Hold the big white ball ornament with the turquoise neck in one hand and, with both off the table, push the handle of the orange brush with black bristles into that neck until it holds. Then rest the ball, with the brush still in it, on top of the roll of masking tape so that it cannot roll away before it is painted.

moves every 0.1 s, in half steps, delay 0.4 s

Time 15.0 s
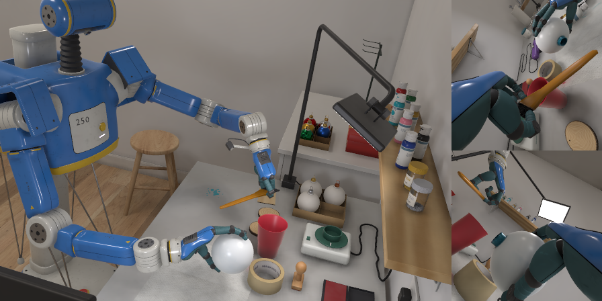C527 R523697494590544499544410505096t515483620i521608623m504605625e392708519 L552682550528596501467509594015t517474606i517433607m506455563e500660644

R531484515539552496500e562482523 L547438480496470480500
R533482515540550495500e575474529 L542444478496470480500
R529482514537546496500e578468528 L525464474496472480500
R523486513532540498500e572464525 L511480472497474483500
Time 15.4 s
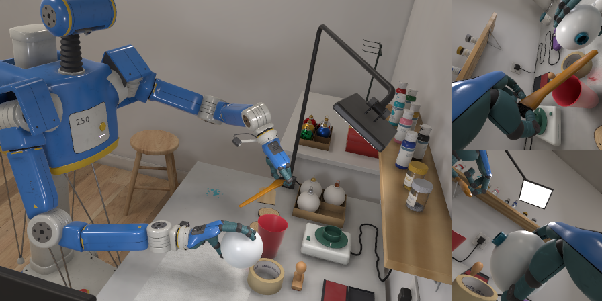C527 R528694496589542483536411471096t515483620i521607623m504606625e396705515 L562671548537593504453515587015t517474606i517433607m506455563e502654638

R515488510523530498500e556468513 L494498475498480486500
R509490504514520498500e539474505 L489502481498488490500
Rt498517504e521486501 L489502490
R497496501502504501500
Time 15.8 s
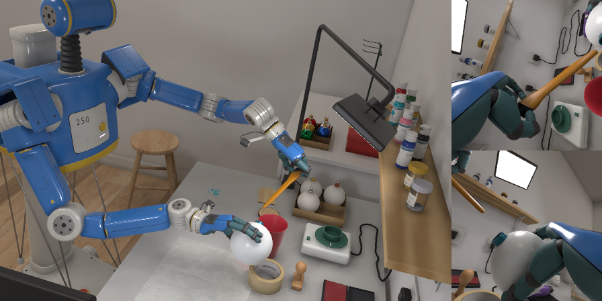C527 R535691498582547467519423439096t515483620i521607623m504606625e410700520 L570662543547588510439524576015t517474606i517433607m506455563e502650629

L496496500
hold
R498496499
hold
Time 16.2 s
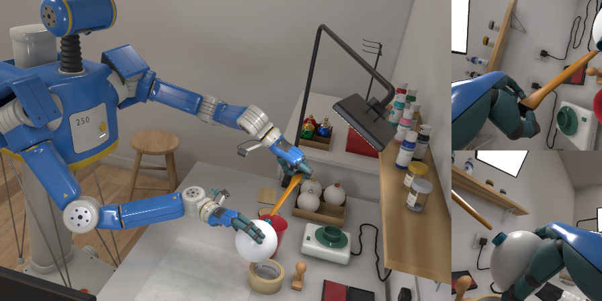C527 R537691499578549461510429431096t515482620i521606623m505605625e414697521 L569663540551585513435528570015t517474606i517433607m506455563e501651626

hold
L496496500
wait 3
L491500496502496496500i503515493
L486506493501494494500
Rt499517503m501488501 L484508488
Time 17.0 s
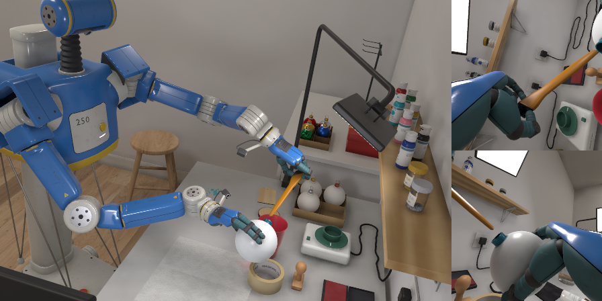C527 R537691499578549461510429431096t515482620i521606623m505605625e414697521 L569662540551585513435528571015t517474606i517433607m506455563e501651626

L485510489501498498500
L486510487
L485510484
L483512481
L479516475
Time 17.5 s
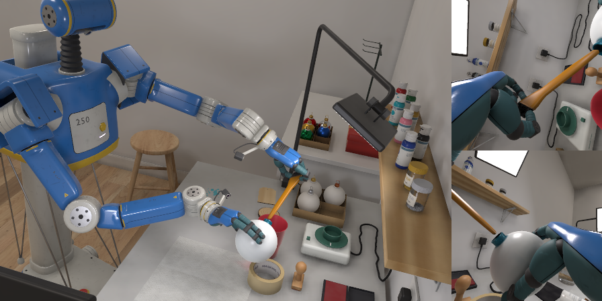C527 R537691499578549461510429431096t515483620i521607623m504605625e414697521 L567664538553584515434529569015t517474606i518433607m506455563e501653625

L473522467
L468526460
L465528457
L465528457
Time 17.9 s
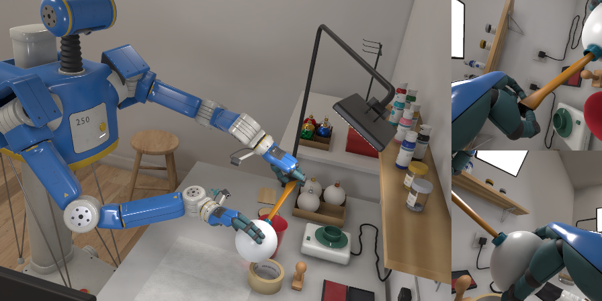C527 R537691499578549461510429431096t515483620i521607623m504605625e414697521 L565667535553584516434529569015t517474606i518433607m506455563e500654622

Rt499515503m500487501 L469528459
L471526464
L478518472
L483512481
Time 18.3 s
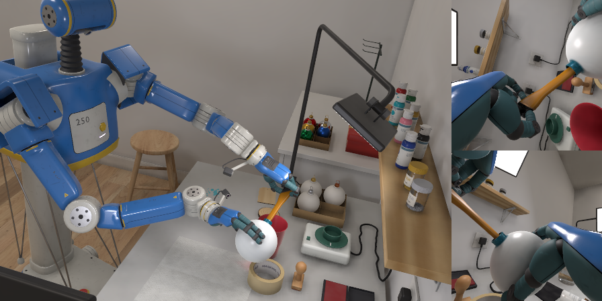C527 R537691499578549461510429431096t515483620i521607623m504605626e414697521 L559673527553584516434529569015t517474606i518433607m506455563e497657615

L487506485
L488506488
L488506488
L484508486
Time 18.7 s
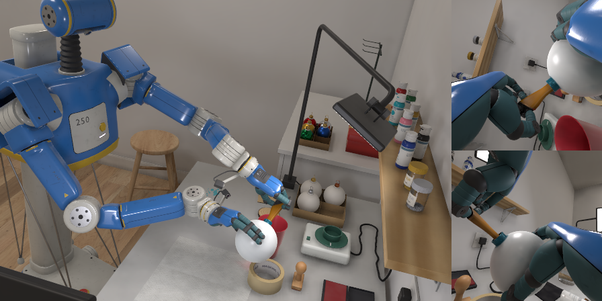C527 R537691499578549461510429431096t515483620i521607623m504605626e414697521 L554678520553584516434529569015t517474606i518433607m506455563e495659610

L483508485
L484508486
L486506487
Rt504515504m503486502
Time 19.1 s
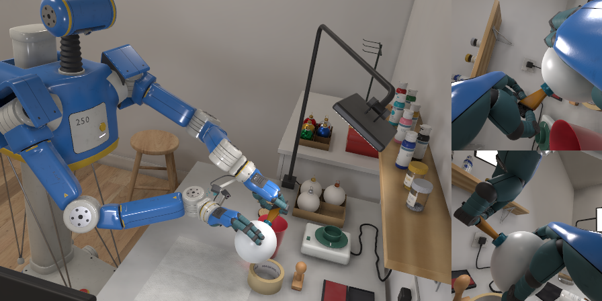C527 R536691499577550461510429431096t514483620i520607623m503605625e414697521 L553680518553583516433529569015t516474606i518433607m506455563e493659608

hold
hold
L494496499
L496492505
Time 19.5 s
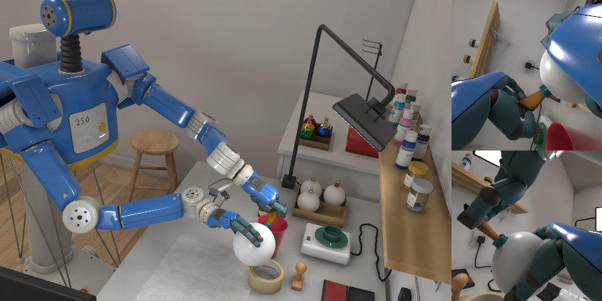C527 R536692498577550460510429430096t511483620i519607623m502606625e414697521 L552681516553583516433529568015t515474606i517433608m506455563e493660607

Rt505516503m502486501 L500488509
L502488510e507490508
L506488512
L506488512
hold
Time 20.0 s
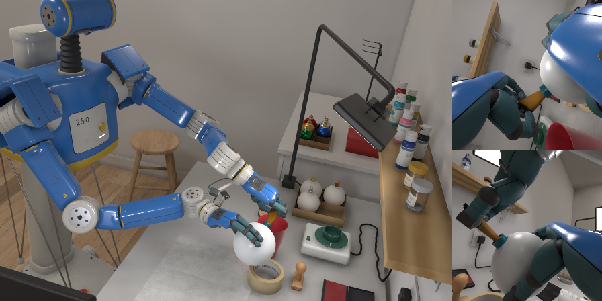C527 R536691498577550460510429430096t513482620i520606623m503605626e414697521 L552681517553584516433529569015t515474606i518433607m506455563e493660608

hold
Rt498515503 L500496504
hold
hold
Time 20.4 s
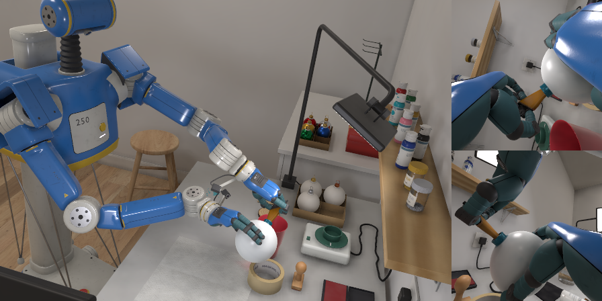C527 R537691499578549461510429431096t517483620i521606623m504605626e415697521 L553679519553584515434529569015t517474606i518433607m506455563e495658610

L499496502
Rt497516503 L499498502t501491497i501511495
L498498499t500497499i500504498
Lt500501500i500499500
Lt500504501i501497500
L496494503t499505500i500496500
L493476506t497509501i498490500m500501505
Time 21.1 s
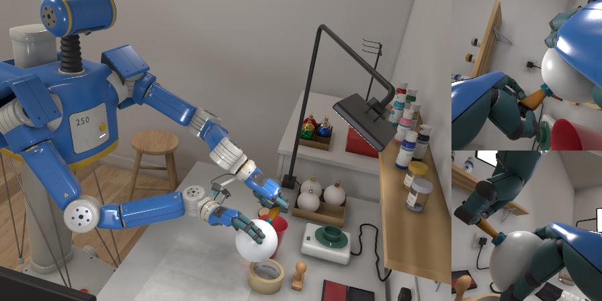C527 R537691499578549461510429431096t516482620i521606623m504605626e415697521 L553679519553584516434529569015t517474606i517433608m506455563e495658610

R499496502503498499500t497515503i499481504 L488458512t498508500m500501506
R503496499514494498500e502490486 L487442523498502499500t500504500i499495500m500500507
R509496495528488498500e504482469 L489442537496504498500m500500506
R516498494542480496500e503474451 L500450562494508499500m500500505
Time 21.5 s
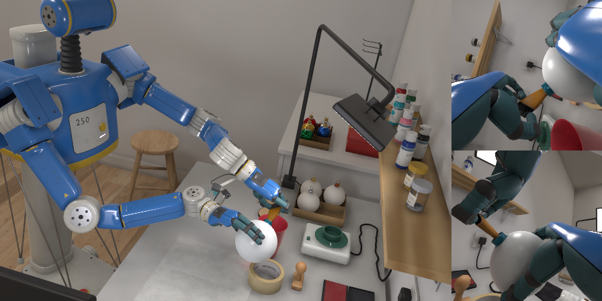C527 R537691499578549461510429431096t516482620i521606623m504605626e414697521 L553678519553583516434529569024t516480607i517427608m506456564e495658610

R522502495553476496500e504466440 L505462582488512501500
R525502494559474497500e504468449 L511470598487516500500m500500502
R525504494561474498500 L513474599487516500500
R524504491561474498500 L512478592489514499500
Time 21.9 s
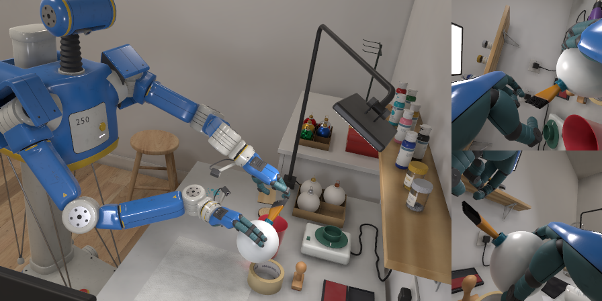C527 R539691499581554475515441421096t515482620i521606623m504605626e415694516 L551667526554583512436531570030t516484607i516422608m506456572e498656618

R523506493557476496500 L510480578491512500500
R519514493546480495500 L507486556493510501500
R512526494535486497500 L504488537496506500500
R506538496521492499500 L500494518497504501500
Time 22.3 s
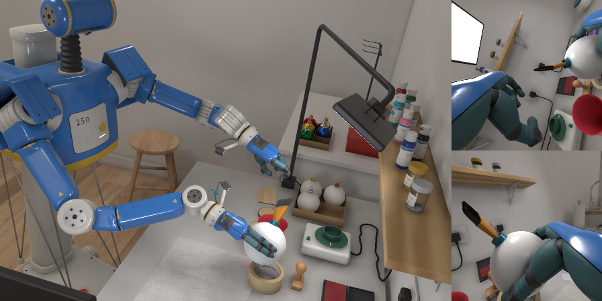C527 R544693499583555513530477407096t515482620i521606623m504605626e415689508 L554663544554584499444538573030t516484607i516422608m506456574e500659640

R501544498509496500500
R497540501 L497496501500500500500
R496532500
R496522500
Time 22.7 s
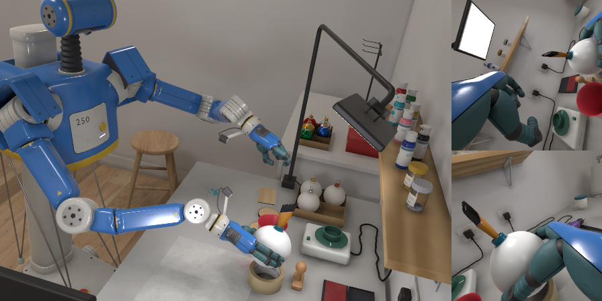C527 R548698499581547535539500408096t515482620i521606623m504605626e416687506 L555661553554584492447541575030t516484607i516422608m506456574e500660651

R497516501
R498506499
hold
hold
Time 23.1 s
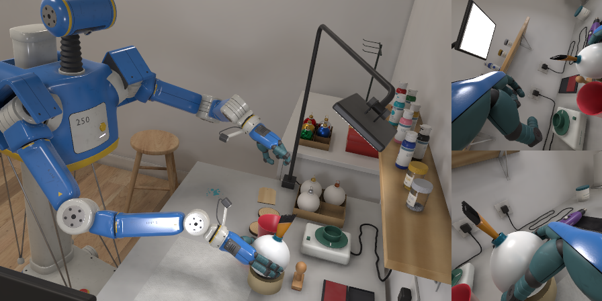C527 R548705499581547536540501408096t515482620i521606623m504605626e415689508 L556661553554584492447541575030t516484607i516422608m506456574e500660651

hold
Rt498508502i499490503m501493501
Rt499500500i500500501m499500500
Rt500498499i500502499m500502499
Rt500496498i500503498m500504498
Rt500493495i499508493m500511493
Rt500485487i499519483m500518487
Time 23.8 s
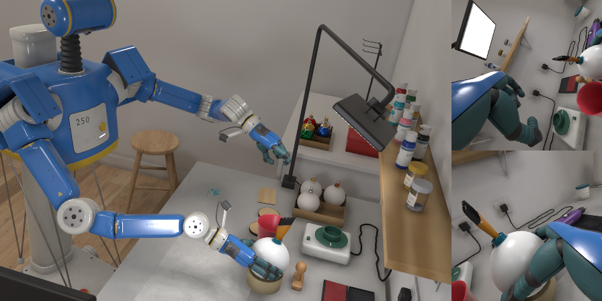C527 R548706499581547536540501408096t516482620i521607623m504605626e415689509 L555661553554584492447541575030t516484607i516422608m506456574e500660651

Rt499486484i500518484m500520485
Rt496491487i500512491m500513490
R497494501t498497492i500504498
Rm500502498
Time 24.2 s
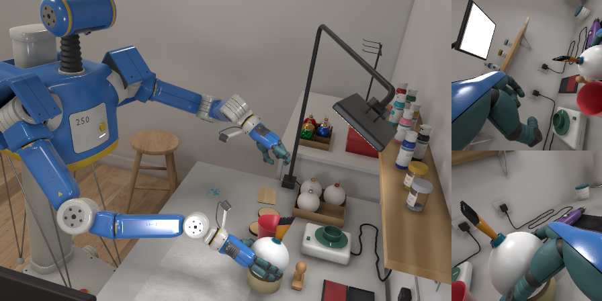C527 R548707499581547536540501408096t516474616i521615619m504613621e415689509 L555661553554584492447541575030t516484607i516422608m506456574e500660651

Ri500499500
R496498498t505495494
Rt506494494
R495496497t506494493
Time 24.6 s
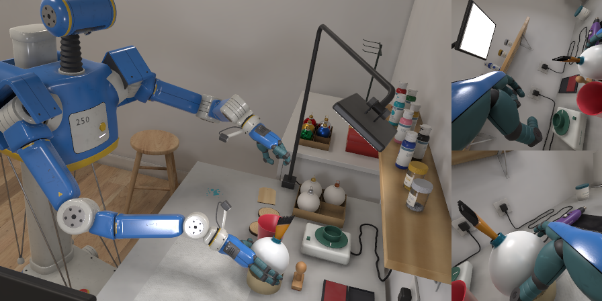C527 R548706499581547536540501408096t511465606i521630607m504630609e415689509 L555661553554584492447541575030t516484607i516422608m506456574e500660651

R495494497t503497498
R492494498t501499500
R485488495
R470478488t500501501
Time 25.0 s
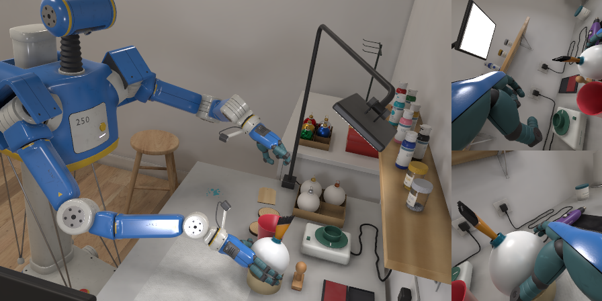C527 R547706499581547536540501408096t513464606i521629607m504630608e415689508 L556661553554584492447541575030t516484607i516422608m506456574e500660651

R456468481
R445460476
R441456474
R440452472
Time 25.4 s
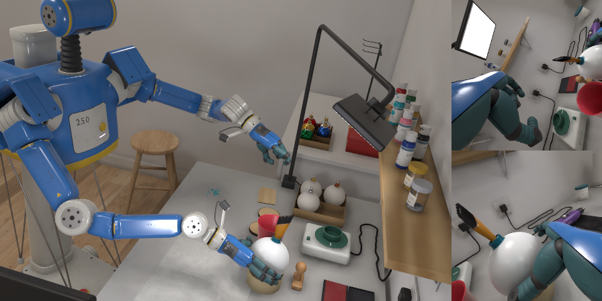C527 R546705498581547535540501408096t515463605i521629607m504630608e412690507 L556661553554584492447541575030t516484607i516422608m506456574e500660651

R440448467e453492455
R437440461e451484450
R437438461e452482451
R440442463e456482457
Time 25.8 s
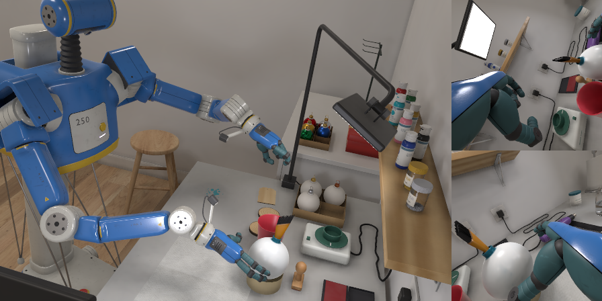C527 R535698493581547535540501408096t515464606i521629607m504630608e403692500 L555661553554584492447541575030t516484607i516422608m506456574e500660651

R453454469
R466464477
R479476488
R491488496
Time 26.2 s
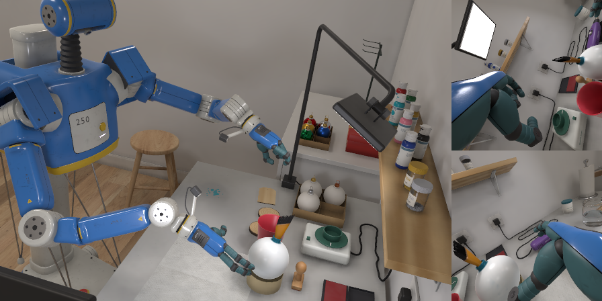C527 R523687485581547535540501408096t515464606i521629607m504630608e393689490 L555661553554584492447540575030t516484607i516422608m506456574e500660651

hold
hold
L497498501
hold
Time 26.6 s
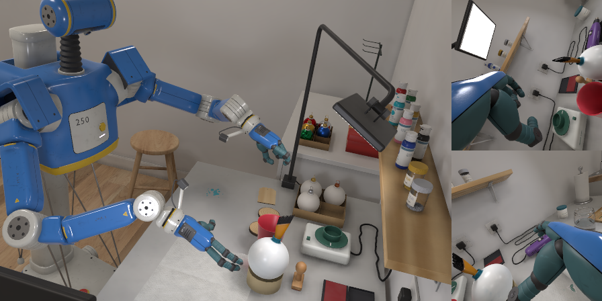C527 R517681481581547536540501408096t515464606i521629607m504630608e389688487 L555661553554584493447541575030t516484607i516422608m506456574e500660651

hold
hold
hold
hold
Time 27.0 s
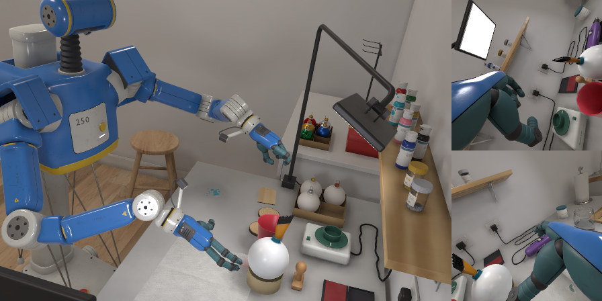C527 R517681481581547536540501408096t515464606i521629607m504630608e389688487 L555661553554584493447541575030t516484607i516422608m506456574e500660651

hold
hold
hold
hold
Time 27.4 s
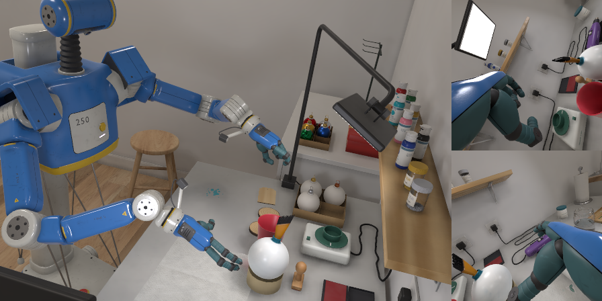C527 R517681481581547536540501408096t515464606i521629607m504630608e389688487 L555661553554584493447540575030t516484607i516422608m506456574e500660651

hold
hold
hold
hold
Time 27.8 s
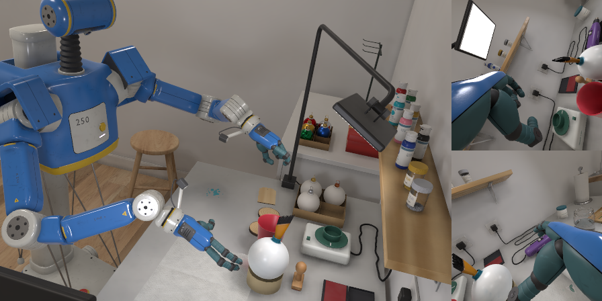C527 R517681481581547536540501408096t515464606i521629607m504630608e389688487 L555661553554584493447540575030t516484607i516422608m506456574e500660651

hold
hold
hold
hold
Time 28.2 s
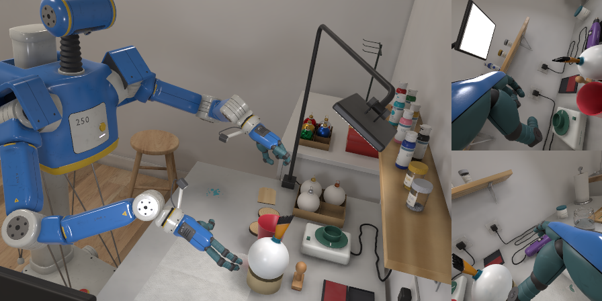C527 R517681481581547536540501408096t515464606i521629607m504630608e389688487 L555661553554584493447540575030t516484607i516422608m506456574e500660651

done
